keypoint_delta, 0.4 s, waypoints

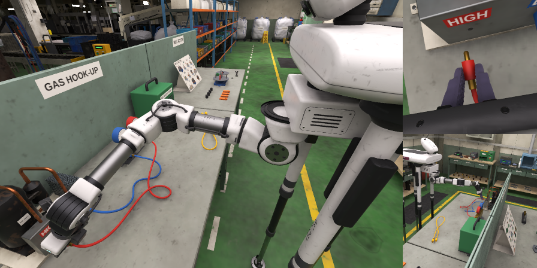R -417 571 286, -48 87 13, 26 0 97, 18. Base. Camera 637, -1 55 84, 100 2 0

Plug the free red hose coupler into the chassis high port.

R488497517504499518495499484 B500500500
